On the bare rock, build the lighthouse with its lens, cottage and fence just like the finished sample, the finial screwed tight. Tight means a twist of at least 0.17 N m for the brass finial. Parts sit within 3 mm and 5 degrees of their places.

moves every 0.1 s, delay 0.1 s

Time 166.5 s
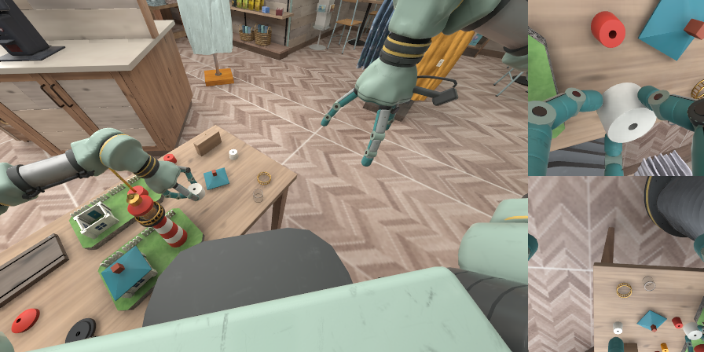C552 R555566330500600500408500460142t500418647i571541647m429541647e617529305 L438623328534593515509481598042t500531647i519489646m473481648e369564270

L463453503500473500500
L463454503500473500500
L462455503500473500500
L461455503500473500500
L460456503500473500500
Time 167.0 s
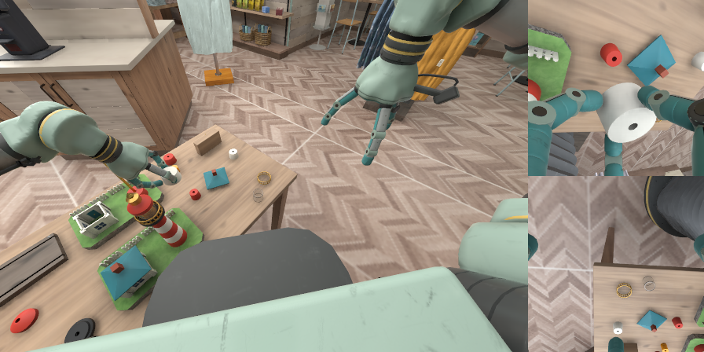C552 R555565330500600500408500460142t500418647i571541647m429541647e617529305 L424605329527593526474481595042t500531647i519489646m473481648e364555260

L460457503500473500500
L460457503500474500500
L459458503500473500500
L459459504500473500500
L460461503500473500500
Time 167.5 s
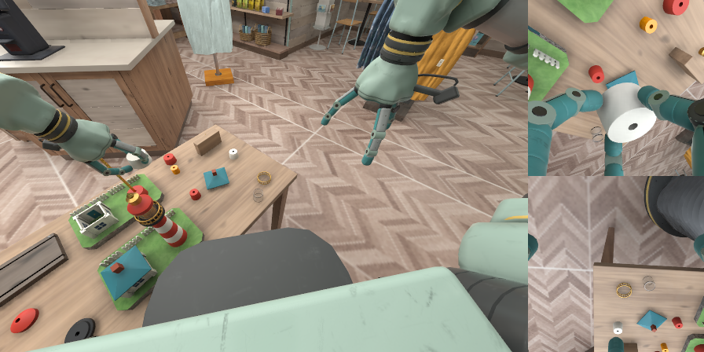C552 R555565330500600500408500460142t500418647i571541647m429541647e617529305 L408589331516593534443481580042t500531647i519489646m473481648e361548253

L463464503500473500500
L467469502500475500500
L472474502500477500500
L476481501500481501500
L481486500500486501500
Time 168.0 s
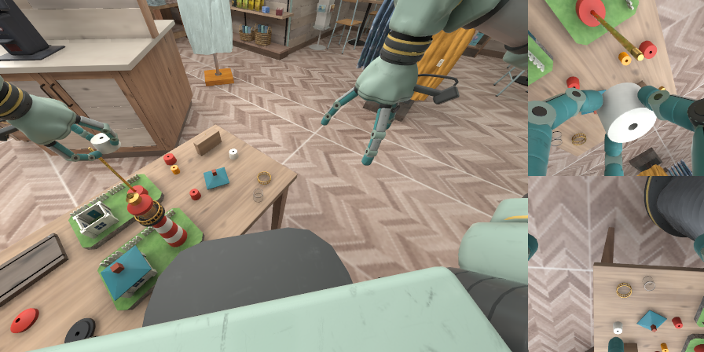C552 R555566330500600500408500460142t500418647i571541647m429541647e617529305 L394577333505593537420481557042t500531647i519489646m473481648e360543251

L488491500
hold
L498497499
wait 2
L495499498501500500500
L489500497
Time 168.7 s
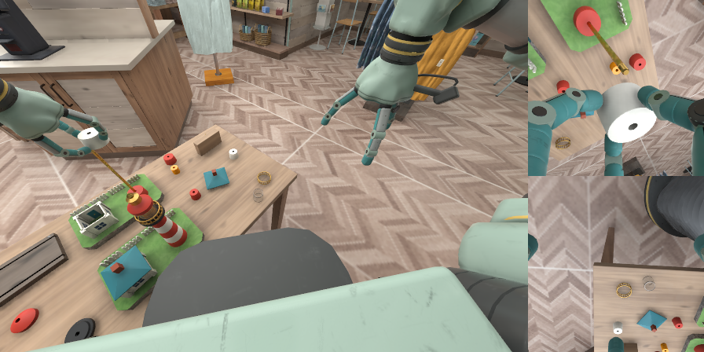C552 R555566330500600500408500460142t500418647i571541647m429541647e617529305 L390575333501593538415481549042t500531647i519489646m473481648e361542250

L483500496501500499500
L480501495
L482501495501500499500
L486502496
L491504497
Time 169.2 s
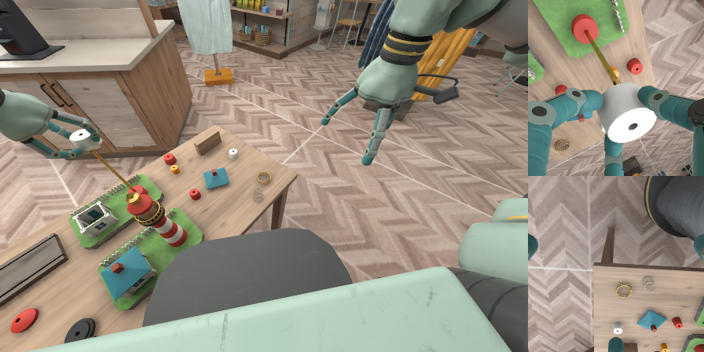C552 R555565330500600500408500460142t500418647i571541647m429541647e617529305 L385575332501592538415481548042t500531647i519489646m473481648e359543247

L496506498
L499507499
L500508499
L500511499
L500514499
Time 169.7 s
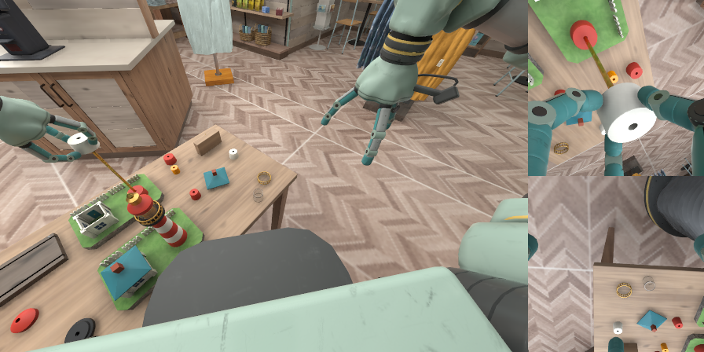C552 R555566330500600500408500460142t500418647i571541647m429541647e617529305 L382578331502592539415481548042t500531647i519489646m473481648e359544245

L500520499t500499499m502505498e499505498
L500526499m503509498
L501534498t500497498m504512496
L500541498t500495498m507516495
L500547499t500493498m510518494
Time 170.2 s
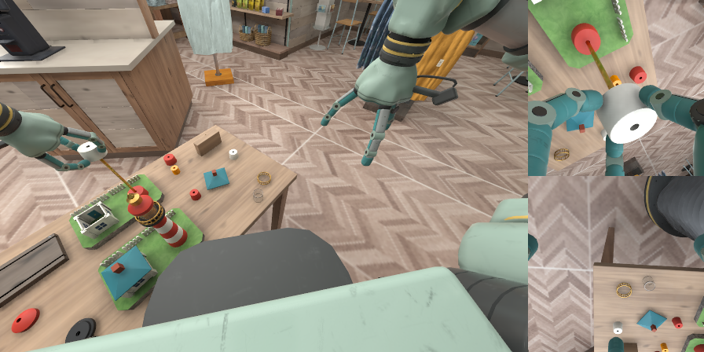C552 R555566330500600500408500460142t500418647i571541647m429541647e617529305 L382586331502592539415481548043t500532647i519489646m471482647e358547243

L499550499t500491498m513519493
L499551500
L499551500
L499551499
L499551499
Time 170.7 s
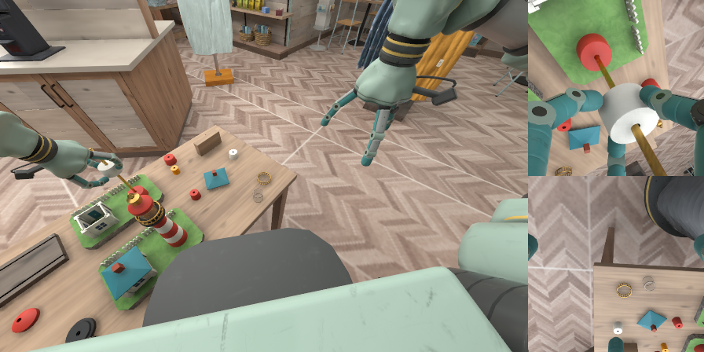C552 R555566330500600500408500460142t500418647i571541647m429541647e617529305 L383605331502592539415481549043t500533647i519489646m470484647e358554242

L499550499
L499548499
L499542500
L498536500e502510506
L499526500t500496500m504501500
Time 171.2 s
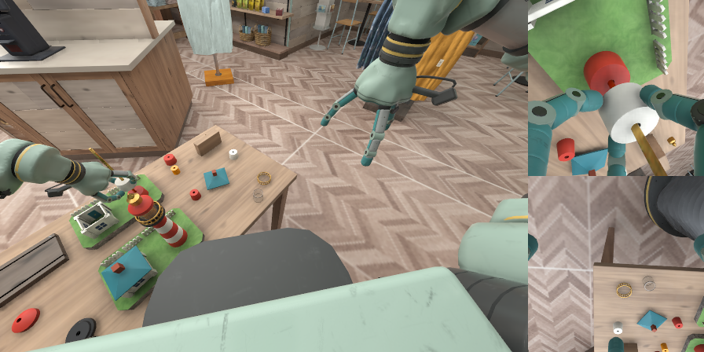C552 R555566330500600500408500460142t500418647i571541647m429541647e617529305 L382624331502592539415481549043t500533647i519489646m471484647e358560242

L499519499t500494499m507502499
Lt500491498m510503499
L500506499t500489497m512508497
Lt500489497m513512497
Lm513517495
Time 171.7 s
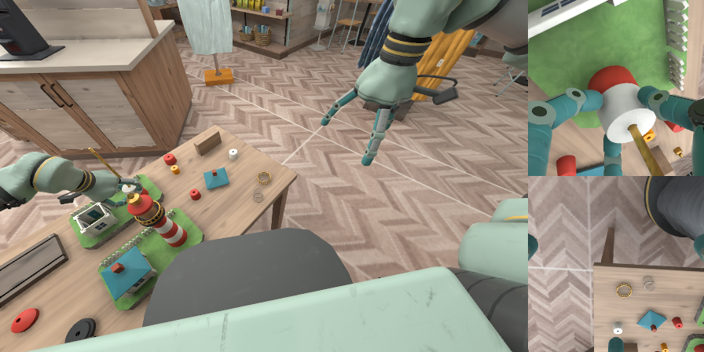C552 R555566330500600500408500460142t500418647i571541647m429541647e617529305 L382631331502592539415481548042t500530647i519489646m473479648e358562243

hold
hold
Lt500513499m491495500
L500499499t500519499m486491500
Lt500519499m486490500
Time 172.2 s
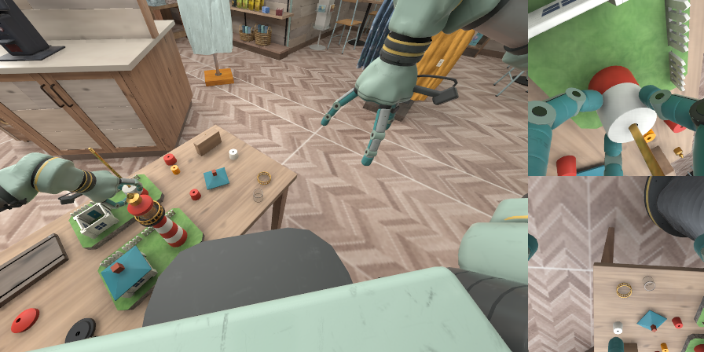C552 R555566330500600500408500460142t500418647i571541647m429541647e617529305 L382632331502592539415481548046t500535647i519489646m470479648e358562243

Lt500514499m489494499
Lt500502500m498501499
Lt500496500m501505499
Lt500494500m503505499
Lt500496500
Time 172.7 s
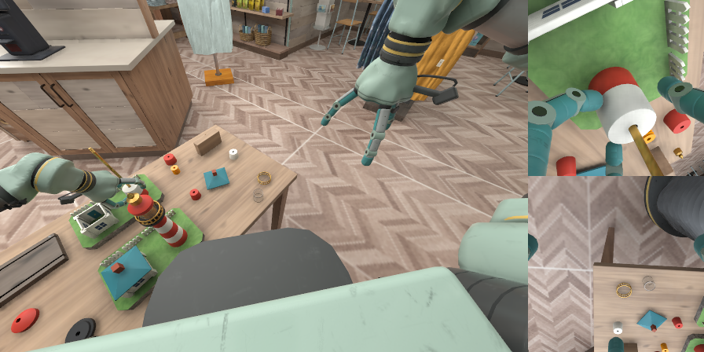C552 R555566330500600500408500460142t500418647i571541647m429541647e617529305 L382632331502592539415481548063t500548646i519489646m460475647e359562243

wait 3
L501494493
L500488487
L500479476
L501471469
L512466463500499500500
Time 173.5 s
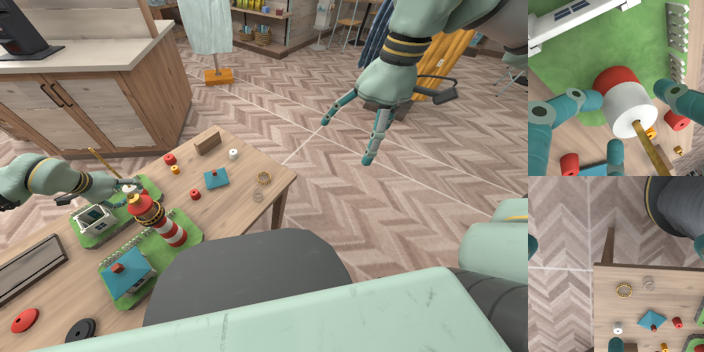C552 R555566330500600500408500460142t500418647i571541647m429541647e617529305 L382629328502592539415481548059t500546646i519489646m461477647e358561240

L527464464500498500500
L546468475500497500500
L560475490500496500500
L568485508500495500500
L568493523499495500500e515505569
